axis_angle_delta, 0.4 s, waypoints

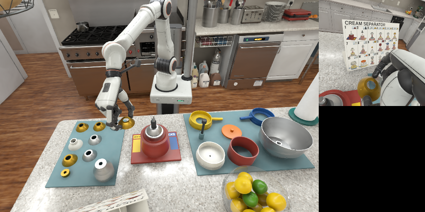R 646 -139 1132, 11 32 -94, 93 -37 -1, 35, tips 23 28 162, 23 105 163, 9 64 89, -14 61 80, -31 60 73. Base. Camera 1152 64 1653, -76 -9 -64, -9 100 -3

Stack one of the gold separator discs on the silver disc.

position: -2.7 9.2 3.9; rotation: 0.04 0.05 1.00 11.7; gripper: 2.0; thumb: 0.1 2.4 -0.8; index: 0.3 -2.3 -0.8; middle: 0.0 0.0 0.0; ring: 0.0 0.0 0.0; little: 0.1 0.0 0.0
base: 0.0 0.0 0.0
